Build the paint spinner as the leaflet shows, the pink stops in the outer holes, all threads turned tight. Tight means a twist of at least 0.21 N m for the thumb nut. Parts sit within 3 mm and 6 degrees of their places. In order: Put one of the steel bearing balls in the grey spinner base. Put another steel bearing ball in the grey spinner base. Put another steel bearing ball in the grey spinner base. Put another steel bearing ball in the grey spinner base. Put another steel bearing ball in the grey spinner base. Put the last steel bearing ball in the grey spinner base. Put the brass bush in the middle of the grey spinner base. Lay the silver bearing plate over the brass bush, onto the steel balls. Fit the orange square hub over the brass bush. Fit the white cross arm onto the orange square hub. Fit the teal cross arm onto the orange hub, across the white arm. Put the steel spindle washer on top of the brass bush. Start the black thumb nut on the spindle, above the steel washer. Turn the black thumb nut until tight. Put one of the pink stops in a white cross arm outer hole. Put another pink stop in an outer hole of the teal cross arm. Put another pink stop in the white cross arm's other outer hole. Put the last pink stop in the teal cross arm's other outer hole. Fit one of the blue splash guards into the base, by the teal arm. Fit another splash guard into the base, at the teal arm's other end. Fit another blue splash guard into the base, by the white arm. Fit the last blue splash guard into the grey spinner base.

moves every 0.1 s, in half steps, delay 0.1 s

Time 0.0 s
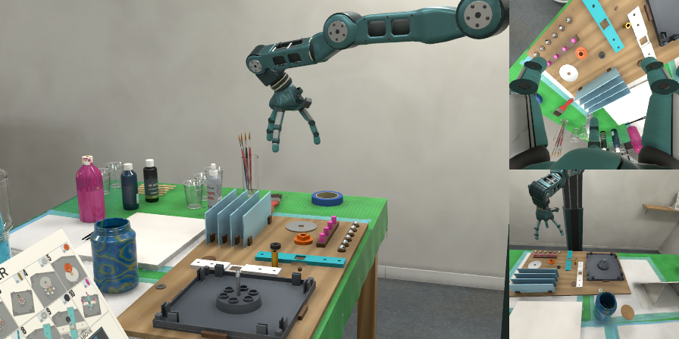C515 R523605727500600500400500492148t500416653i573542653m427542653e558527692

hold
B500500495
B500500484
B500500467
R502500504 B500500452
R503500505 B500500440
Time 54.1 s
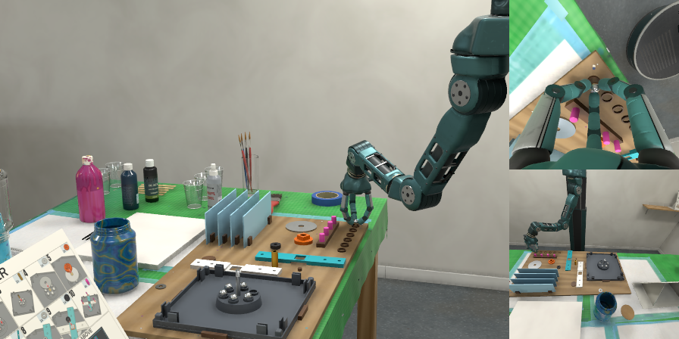C515 R577678768500600500507500400015t500486653i514508653m486508653e610636694

R467432442500492500500
R456436426498492499500
R451444417498490499500
R448452415498488499500
R448458412500488500500
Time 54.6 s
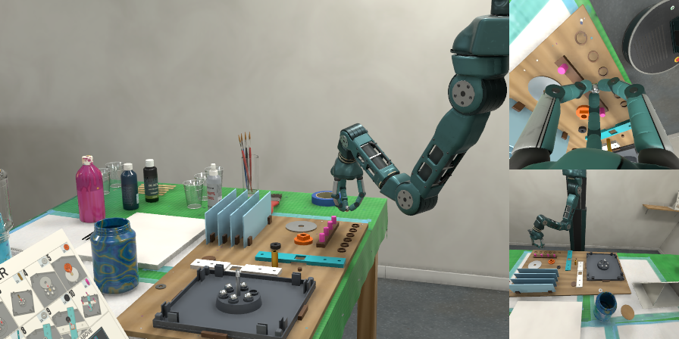C515 R567662751500600501515501401013t500487652i514508652m487508652e606637689

R446464411500490500500
R447468409497490500500
R445470409497488500500
R445470409498488499500
R445474409498488499500
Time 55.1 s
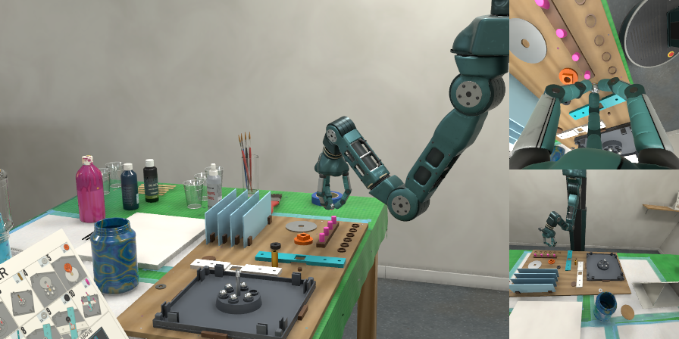C515 R553653727500600501525501403013t500487652i514508652m487508652e599638681

R446476408497490500500
R444478406499490502500
R444480406500490500500
R444484406498488499500
R444486406498490499500
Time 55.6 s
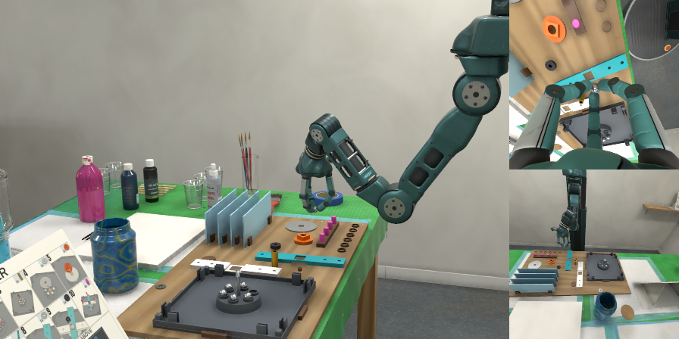C515 R538647702500600501534501406013t500487652i514508652m487508652e590636671

R444488406500492500500
R444488406499492502500
R444490406499494502500
R444492406
R444496406
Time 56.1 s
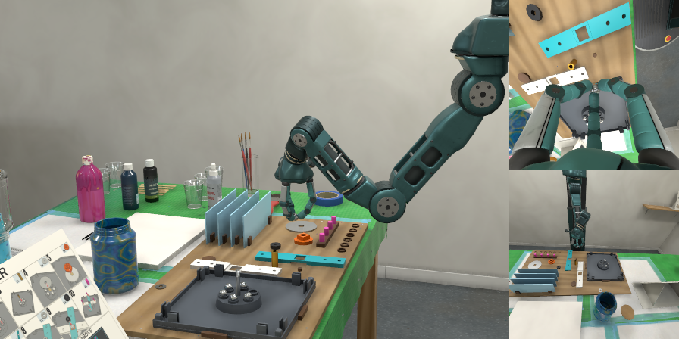C515 R523644677500600500541500409013t500487652i514508652m487508652e580631659

R444500406500504500500
R443504405500510500500
R444506406499514502500
R444512406499516502500
R446520408499518502500
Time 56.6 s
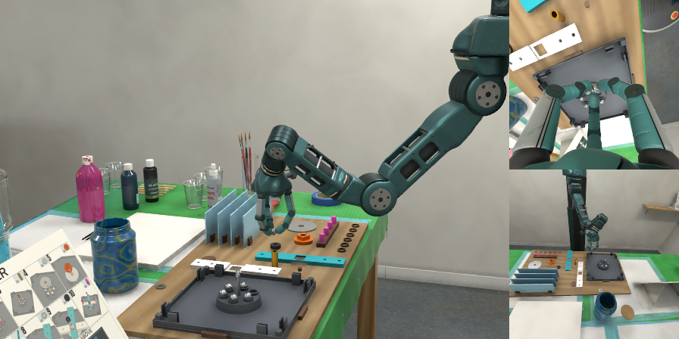C515 R509644654500600501535501406013t500487652i514508652m487508652e571622646

R449534413499518502500
R453550424499516502500
R467572448500512500500
R484588475
R495584493499502502500
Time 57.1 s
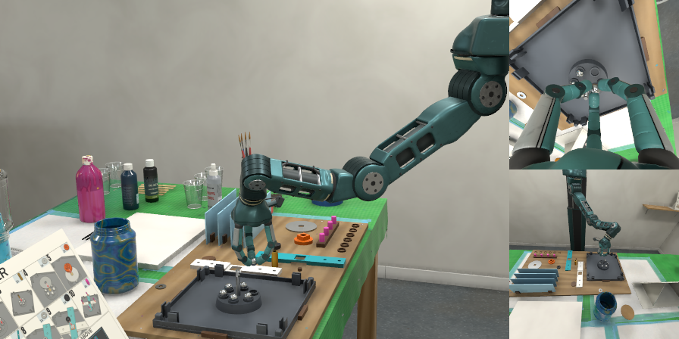C515 R497656633501600501521501402013t500487652i514508652m487508652e563608634

R500572500
R500550500
R502532501
R500514500
hold
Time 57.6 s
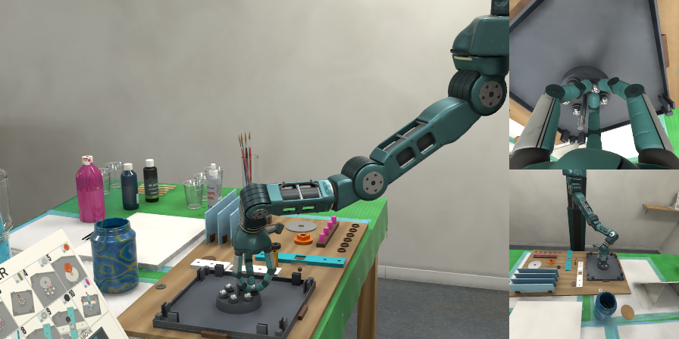C515 R496672632500600500520500402013t500487652i514508652m487508652e563608634

hold
hold
R500502500t500507497i491495496m510495495
Rt500502499i497498499m503498499
Rt500499500i501500500m499500500
R500496500t500499500i501501500m499501500
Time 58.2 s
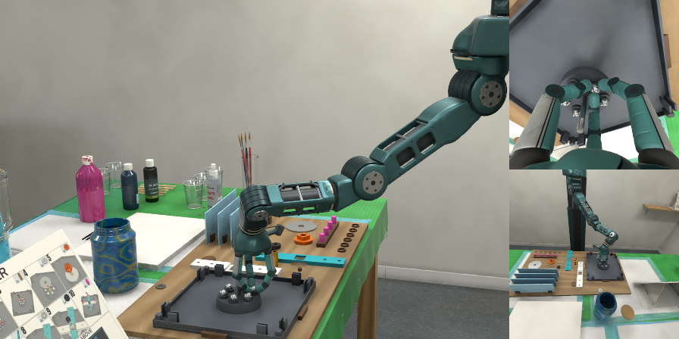C515 R496673632500600500520500402014t500486653i514508652m487508652e563608634

R502478501t500498500i502501500m498501500
R502454501
R500426500t500493500i505503500m495503500
R501410506i503502500
R507416526500496500500
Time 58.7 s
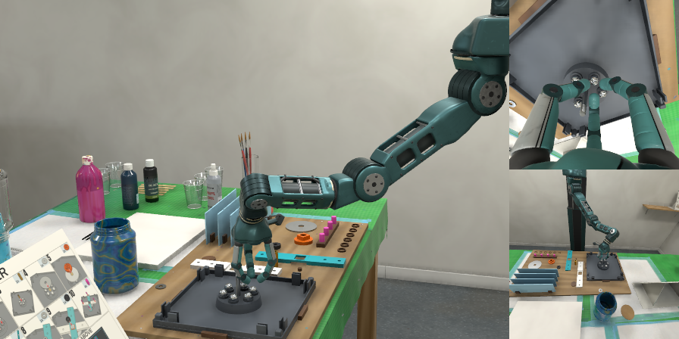C515 R496664632500600500520500402020t500483653i517510652m484509653e563609634

R515434555498490499500
R522460582500484497500
R525482600501480498500
R527502607500478500500
R527512607500478500500
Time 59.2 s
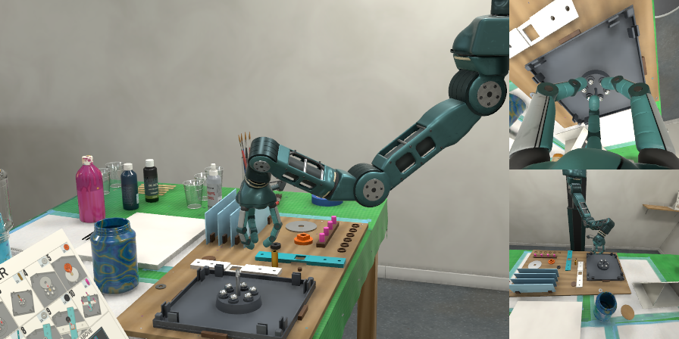C515 R500649648500600500530500405028t500478653i519511652m481511653e566616643

R527522604500480500500
R527530601500480500500
R526540598501480498500
R524550591501482498500
R521566576502484501500
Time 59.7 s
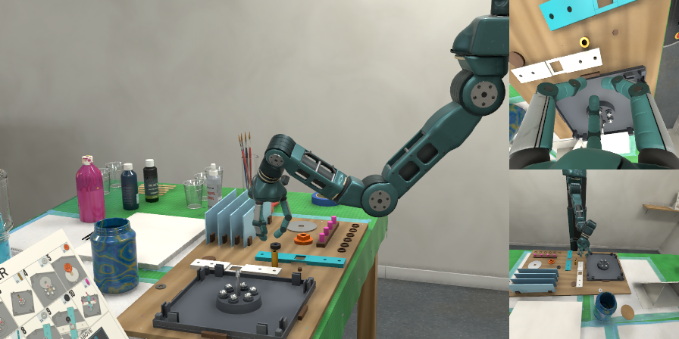C515 R507654673500600499547499412028t500478653i519511652m481511653e575627658

R515576558502488501500
R508570532
R502556510
R500542500
R500528500
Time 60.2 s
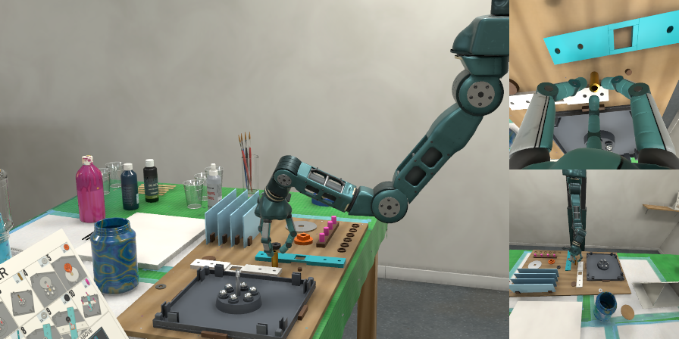C515 R511673688501600500556500417028t500478653i519511652m481511653e583633663

R501514498
hold
R500500500
hold
Rt500503500i498499500m503498500
R500500500t500505500i496498500m505497500
R500502500t500505500
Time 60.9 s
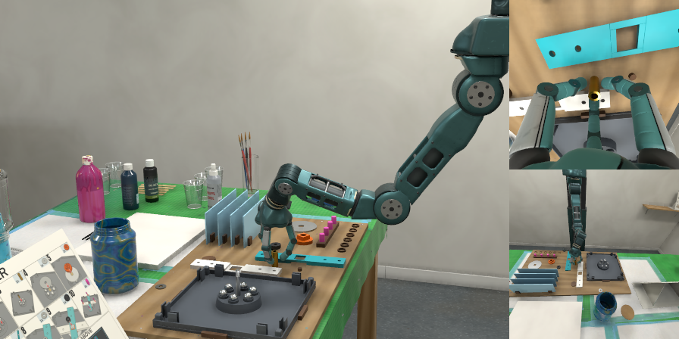C515 R511676688500600500555500417027t500479653i519511652m481511653e584633663

Rt500505500i496498500m505497500
Rt500505500i496498500m505497500
Rt500505500i496498500m505497500
Rt500501499i499499499m502499499
Rt500505497i494496496m506496496
